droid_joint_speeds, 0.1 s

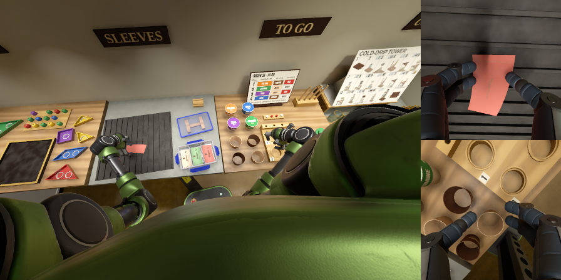R joints 54 -17 133 41 -101 100, 312 -420 153, 12 -15 -98, -82 -58 -1, 40, tips 0 -29 145, 12 28 146, -12 28 147. L joints 28 5 90 25 -63 140, 519 410 28, 0 0 -100, 99 -12 0, 41, tips 0 30 145, 12 -29 146, -12 -29 146. Torso joints 743. Base. Camera 90 -14 866, 40 -9 -91, -23 -97 0

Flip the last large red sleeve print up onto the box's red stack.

[0.05, -0.04, 0.00, 0.63, -0.13, 0.07, 0.61, 0.000, -0.026, 0.000, 0.000, 0.024, 0.000, 0.000, 0.025, 0.000, 0.00, -0.01, 0.10, -0.02, -0.08, 0.05, 0.79, 0.000, 0.000, 0.000, 0.000, 0.000, 0.000, 0.000, 0.000, 0.000, 0.000, 0.000, 0.000, 0.00]
